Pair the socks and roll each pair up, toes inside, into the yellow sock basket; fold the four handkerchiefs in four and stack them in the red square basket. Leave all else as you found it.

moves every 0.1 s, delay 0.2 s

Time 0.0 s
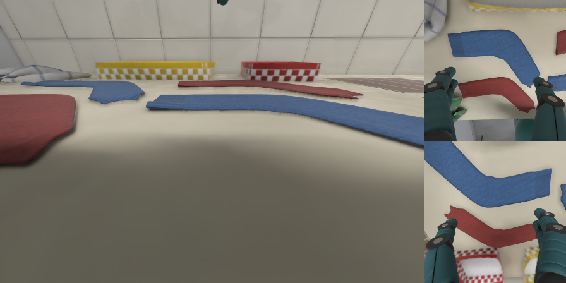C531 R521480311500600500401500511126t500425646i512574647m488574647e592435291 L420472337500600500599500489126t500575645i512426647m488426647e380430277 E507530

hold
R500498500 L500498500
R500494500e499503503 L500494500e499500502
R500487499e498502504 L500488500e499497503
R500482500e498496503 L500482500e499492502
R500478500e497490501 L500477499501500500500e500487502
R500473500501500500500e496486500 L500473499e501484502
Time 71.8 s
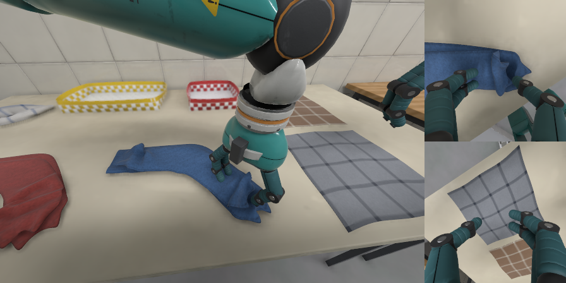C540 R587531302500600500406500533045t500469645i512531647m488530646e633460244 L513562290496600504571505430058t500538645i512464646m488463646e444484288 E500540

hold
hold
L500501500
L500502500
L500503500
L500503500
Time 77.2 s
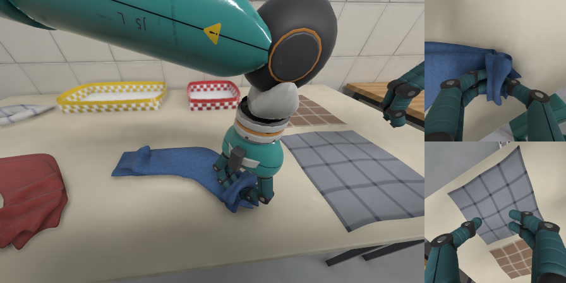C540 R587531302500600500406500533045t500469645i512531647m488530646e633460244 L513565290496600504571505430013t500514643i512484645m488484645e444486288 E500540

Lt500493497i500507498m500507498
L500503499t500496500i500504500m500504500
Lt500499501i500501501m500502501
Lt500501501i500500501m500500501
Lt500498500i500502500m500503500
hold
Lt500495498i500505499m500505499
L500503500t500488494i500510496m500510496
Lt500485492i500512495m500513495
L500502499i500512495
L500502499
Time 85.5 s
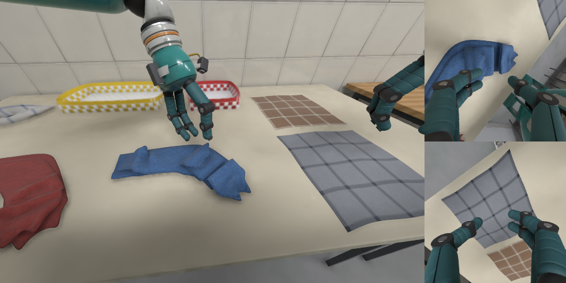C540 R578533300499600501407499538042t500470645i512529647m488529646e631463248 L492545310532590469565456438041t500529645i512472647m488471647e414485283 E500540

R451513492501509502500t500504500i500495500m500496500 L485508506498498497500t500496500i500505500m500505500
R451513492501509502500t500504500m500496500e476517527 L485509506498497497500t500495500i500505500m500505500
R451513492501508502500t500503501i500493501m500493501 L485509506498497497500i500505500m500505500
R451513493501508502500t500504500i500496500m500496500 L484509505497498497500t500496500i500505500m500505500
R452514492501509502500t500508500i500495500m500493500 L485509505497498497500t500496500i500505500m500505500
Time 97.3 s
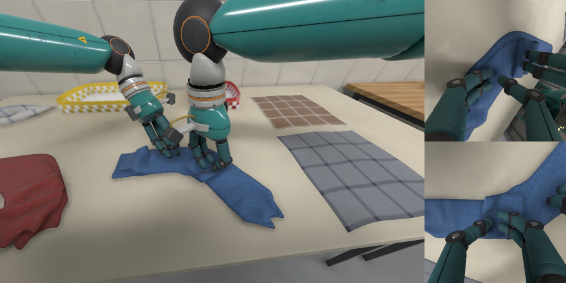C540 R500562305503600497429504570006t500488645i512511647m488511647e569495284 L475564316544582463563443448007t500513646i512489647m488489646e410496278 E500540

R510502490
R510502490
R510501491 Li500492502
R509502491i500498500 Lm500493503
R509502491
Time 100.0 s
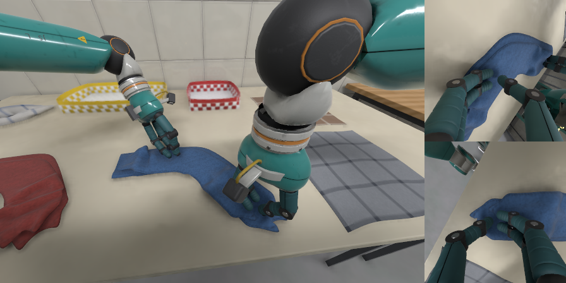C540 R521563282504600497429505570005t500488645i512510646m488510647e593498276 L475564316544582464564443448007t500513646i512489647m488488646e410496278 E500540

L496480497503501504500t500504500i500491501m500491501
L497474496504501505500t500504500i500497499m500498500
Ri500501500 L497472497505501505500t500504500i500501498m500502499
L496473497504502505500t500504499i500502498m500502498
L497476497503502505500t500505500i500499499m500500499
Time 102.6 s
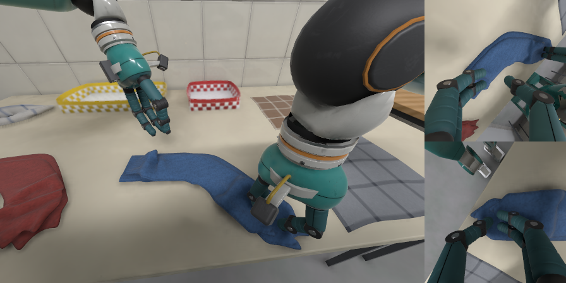C540 R528563276505600494429508570006t500488645i512511647m488511647e599498273 L472544314532590472568457441030t500524646i512477647m488478647e402483278 E500540

R508501492498500499500
R508501492498500498500
R508501492
R508501492499500498500
R507501493
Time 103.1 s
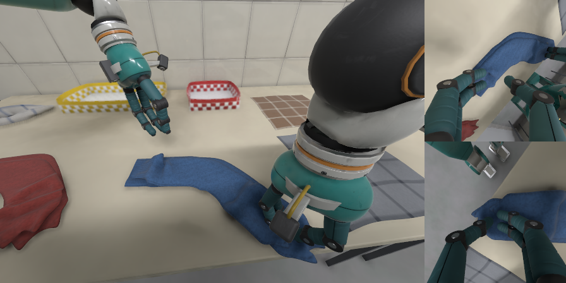C540 R532563272508599491429512570006t500488645i512511647m488511647e601497272 L472544314532590472568457441030t500524646i512477647m488478647e402483278 E500540

R505501495499500499500
R502501498
hold
Ri500500499
hold
R502501499
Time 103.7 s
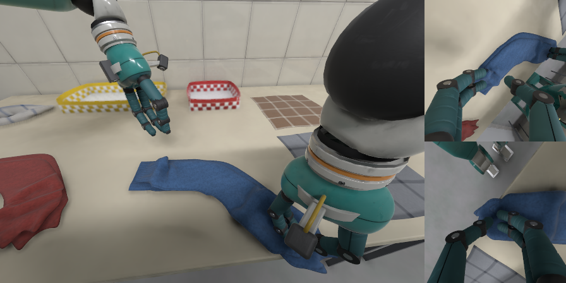C540 R535563269510599490430514570005t500488645i512511647m488511647e603497271 L472544314532590472568457441030t500524646i512477647m488478647e402483278 E500540

R504500497
R506500496i500500501
R505499497
R503491498
R501482499
R500477500
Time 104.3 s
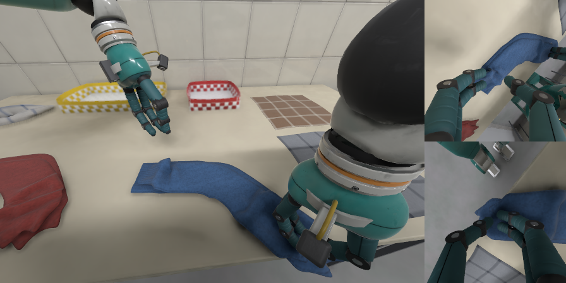C540 R537563268510599490430514570006t500488645i512511647m488511647e605497270 L472544314532590472568457441030t500524646i512477647m488478647e402483278 E500540

R501478501t500497500i500503500m500503500
R510482506500498500500
R520487510500495501500t500496500i500504500m500504500 L501500499t500501500i500499500m500498500
R529488514501493502500t500496500i500504500m500504500 L507500494502500502500
R534487517501492502500t500496500i500504500m500504500 L514500490503500504500t500502500i500498500m500498500
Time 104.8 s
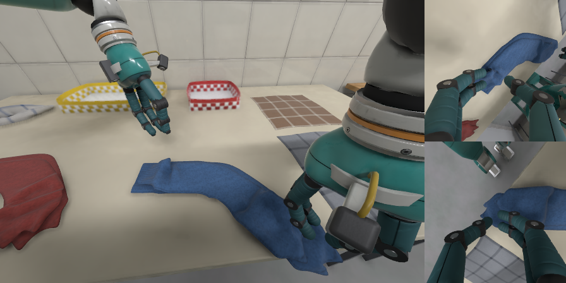C540 R539552269510599491429513569009t500486645i512513647m488513647e607490271 L472544314532590472568457441030t500524646i512477647m488478647e402483278 E500540

R538485519501491502500t500496500i500505500m500505500 L519500487504501505500
R540484520501490502500t500497500 L522500484505501505500t500502500i500498500m500498500
R542483521502490502500t500495500i500505500m500505500 L525500482505501506500t500502500
R543482522502490503500 L527500481506501506500t500502500i500498500m500498500
R543483522501490503500t500494500i500505500m500505500 L528500480506500506500
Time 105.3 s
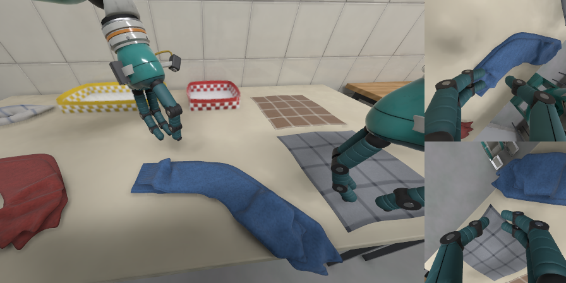C540 R557545278507600494418509557021t500481645i512518647m488518647e623477259 L479545308526594477570466438034t500526646i512475647m488475647e404481279 E500540

R542483521501490502500t500497500 L530500478506500507500t500502500i500498500m500498500
R539484519502490502500t500495500i500506500m500506500 L531501477507501508500
R536486518502491502500i500504500m500504500 L532500477507501508500t500502500i500498500m500498500
R531488515501492502500t500494500i500506500m500506500 L533500477507501507500
R525490512501494501500 L533500477507501507500t500502500i500498500m500498500
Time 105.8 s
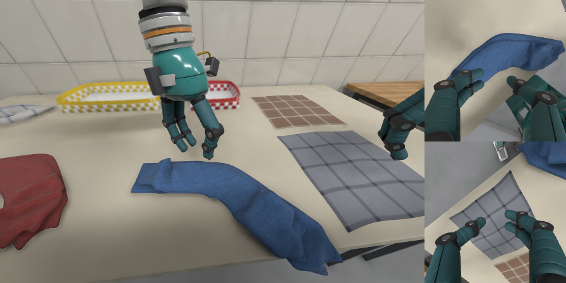C540 R579536289502600498409503542033t500474646i512525647m488525647e634464243 L495545298513598488573482434039t500529646i512473647m488473647e416479285 E500540

R514494507501496501500 L533501476507501508500
L532501477507501508500t500502500i500498500m500498500
R500500501 L532500477507501508500
L531500478507501507500t500502500i500498500m500497500
R500500500 L529500479507501507500i500498500
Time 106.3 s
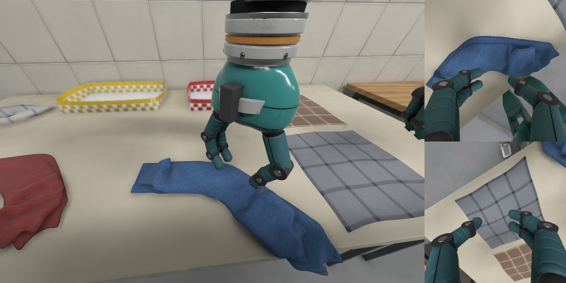C540 R589531294500600500406500533045t500469646i512530647m488530647e636459238 L512545286499600501573501431044t500531646i512470647m488470647e439477289 E500540

L527501481506501506500t500502500i500497500
L525501482505501505500t500502500i500498500
L523501483505501505500t500502500i500498500m500498500
L520500485505500505500
L517500488504500504500
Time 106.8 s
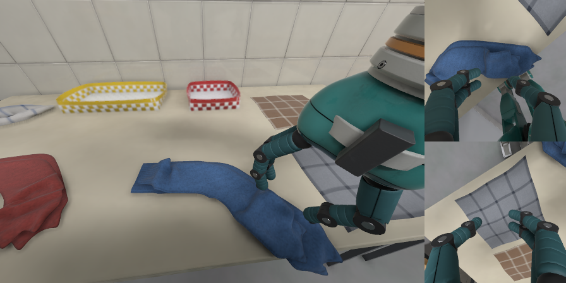C540 R589531294500600500406500533045t500469646i512530647m488530647e636459238 L527545275487598513570518431049t500533646i512467647m488468647e464476286 E500540

L509500493
hold
L500500500500500500500
hold
hold
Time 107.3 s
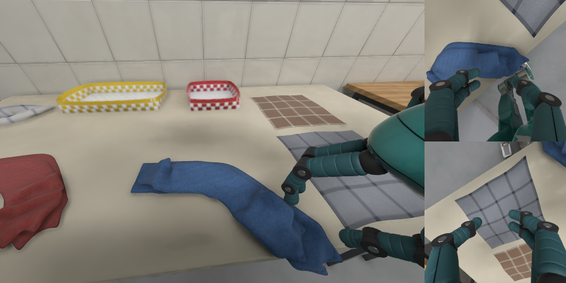C540 R589531294500600500406500533045t500469646i512530647m488530647e636459238 L534545270481597518569526432051t500534646i512467647m488466647e475475282 E500540

L503507498t500503500i500497500m500497500
L505514495t500504500i500496500m500496500
L506517493t500506500i500494500m500494500
L506516494501501500500t500503500i500497500m500497500
L506517494t500505500i500495500m500495500
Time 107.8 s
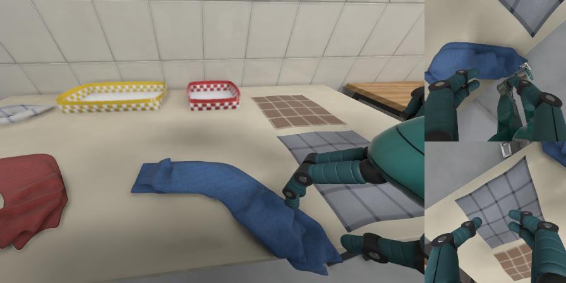C540 R589531294500600500406500533045t500469646i512530647m488530647e636459238 L535548269481597518569526432055t500536646i512465647m488465647e477476281 E500540

L506517493
L506516493t500506500i500494500m500494500
L505516494t500504500i500496500m500497500
L505516494t500506500i500494500m500494500
L505515495
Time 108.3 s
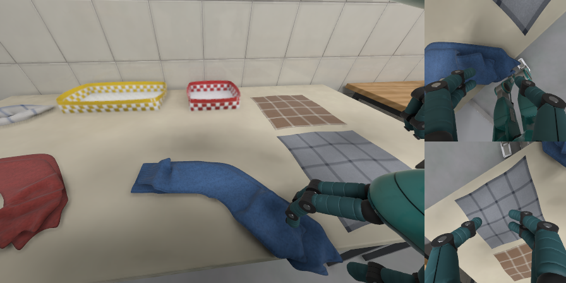C540 R589531294500600500406500533045t500469646i512530647m488530647e636459238 L538557266481596519568527432068t500543646i512458647m488458647e482481278 E500540

L504513497
L502511498
L501510499
L500509499
L500506500
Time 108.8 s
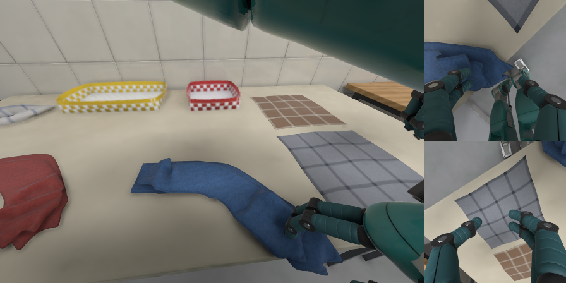C540 R589531294500600500406500533045t500469646i512530647m488530647e636459238 L540564264481596519568527432079t500548646i512453647m488453647e484486275 E500540

hold
L500500500
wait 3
L500501500
hold
L500501500
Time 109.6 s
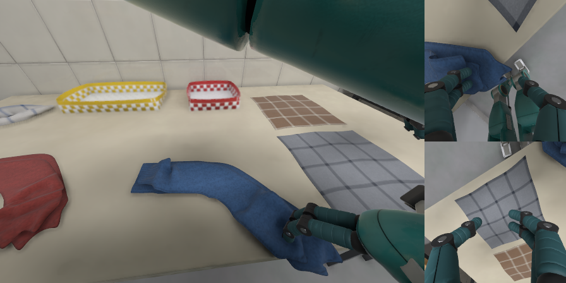C540 R589531294500600500406500533045t500469646i512530647m488530647e636459238 L541567263481596519568527432079t500549646i512453647m488453647e485487274 E500540

L500501500
L500502500
hold
L500501500
hold
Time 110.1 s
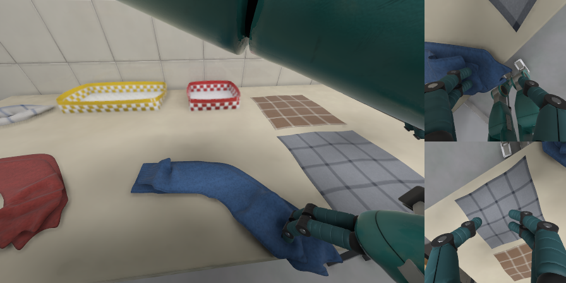C540 R589531294500600500406500533045t500469646i512530647m488530647e636459238 L541568263481596519568527432079t500549646i512452647m488453647e485487274 E500540

hold
L500501500
L500501500500500500500
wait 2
Lt500501500i500499500m500498500
L500501501499499499500
L501501500t500497500i500501500m500501500
L502501499500500501500t500492500i500506500m500506500
L502501498502500502500t500496500i500505500m500505500
L502501498502500502500t500501500i500501500m500501500
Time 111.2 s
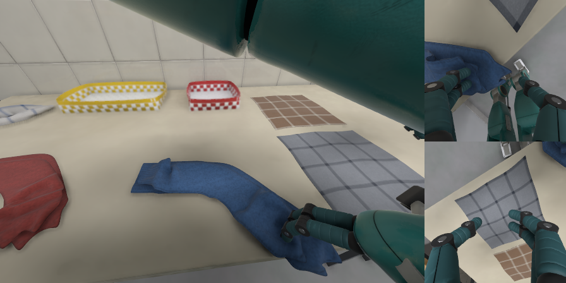C540 R589531294500600500406500533045t500469646i512530647m488530647e636459238 L541568263481596518569526432081t500549646i512451647m488451647e485488274 E500540

L503501498502500502500t500497500i500505500m500504500
L503501498502500502500t500501500i500504500m500503500
L503501498502500502500t500498500i500505500m500505500
L502501498502500502500t500497500i500505500m500505500
L502501498502500502500t500496500i500505500m500505500
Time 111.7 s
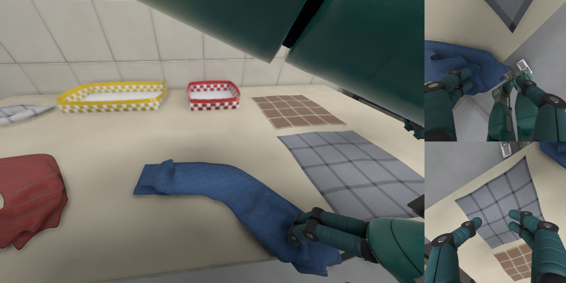C540 R589531294500600500406500533045t500469646i512530647m488530647e636459238 L542568262477595522568532434072t500543646i512455646m488455647e489488271 E500540

L503500498502500502500t500496500i500505500m500505500
L502500499502500502500t500496500i500505500m500505500
Li500502500m500502500
Lt500491499i500506500m500506500
Lt500499500i500503500m500503500
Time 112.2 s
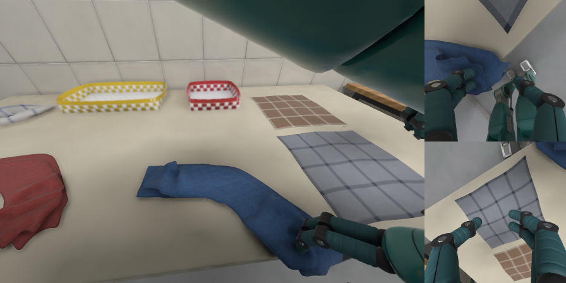C540 R589531294500600500406500533045t500469646i512530647m488530647e636459238 L543568262473593526566537435062t500540646i512460646m488460647e493488268 E500540

Lt500494499i500505500m500505500
L500500500501500501500t500502500i500503500m500503500
L501500499504501504500i500503500
L501499499506501506500t500500501i500501500m500501500
L501499499505500504500t500494499i500503499m500503499
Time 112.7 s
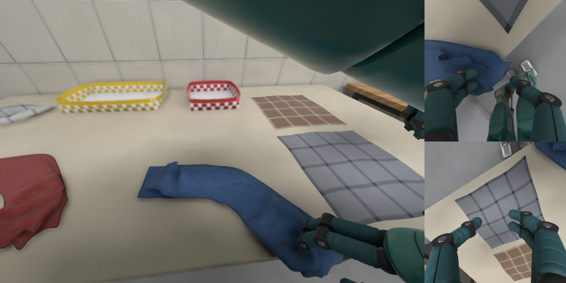C540 R589531294500600500406500533045t500469646i512530647m488530647e636459238 L543568262473592527566538435053t500533645i512463647m488464647e493487268 E500540

Lt500498500i500501500m500502500
Lt500501500i500502500m500502500
hold
hold
hold
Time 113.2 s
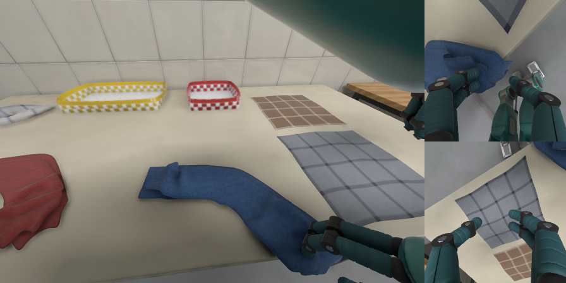C540 R589531294500600500406500533045t500469646i512530647m488530647e636459238 L543568262468589532563546438050t500534645i512466646m488467647e497487264 E500540

L499496500498500498500
L499491501495500496500
L499488501494500495500
L498488501494500495500t500501500m500499500
L496491503493500494500
L493494506492500492500i500499500
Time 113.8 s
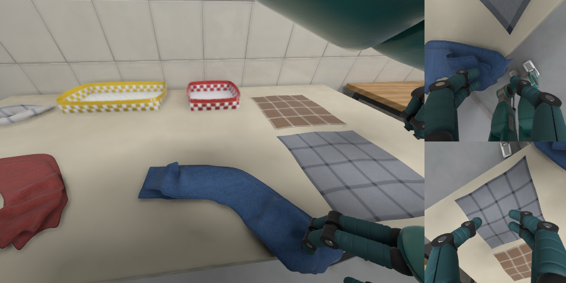C540 R589531294500600500406500533045t500469646i512530647m488530647e636459238 L543564262472592528565539435051t500534645i512467646m488467647e493485268 E500540

L492496508491500491500
L492497509491500491500
L495498505
L498499501498500498500
hold
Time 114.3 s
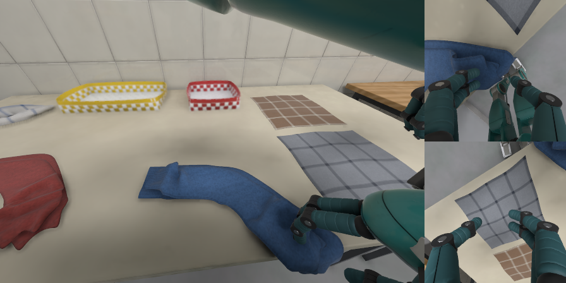C540 R589531294500600500406500533045t500469646i512530647m488530647e636459238 L540561265486598514570520431052t500535645i512466646m488466647e480484278 E500540

hold
hold
L499501501 B500499500
L498500501 B500498500
L496500501 B499496500
L494500500 B499494500
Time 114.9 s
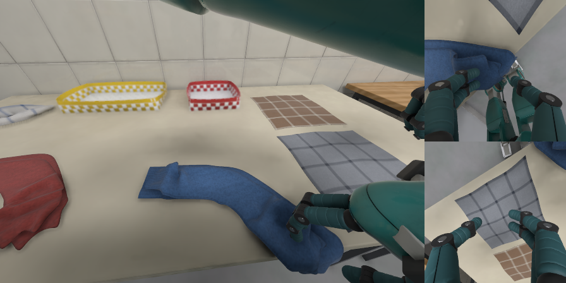C540 R589531294500600500406500533045t500469646i512530647m488530647e636459238 L539561265488599512570517431052t500535645i512466646m488466647e478485279 E500540

L493500500 B499492500
L491500501 B499491500
L490501502 B499489500
L488501502 B499488500
L488500502 B499487500
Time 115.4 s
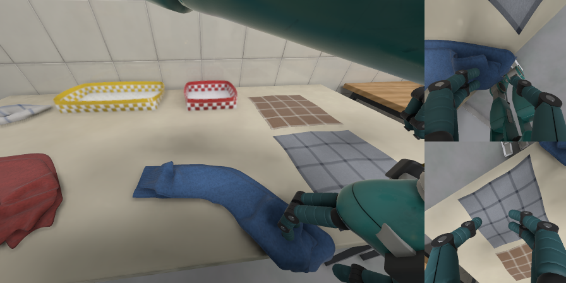C540 R589531294500600500406500534045t500469646i512530647m488530647e636459237 L536561265488599512569517430052t500535645i512466646m488466647e475484282 E500540

L487500502 B498486501
L485500502 B498485501
L485500501 B498485500
L485500501 B498484500
L484500502 B498484500
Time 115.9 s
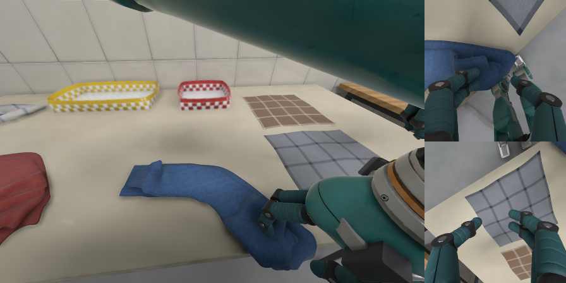C540 R587531292500600500406500533045t500469646i512530647m488530647e634459235 L527560264488599512570517431052t500535645i512466646m488466647e467483281 E500540

L484500502 B499484500
L484500502 B499484500
L484500503 B498484500
L484500502 B498484500
L485500501 B498485500
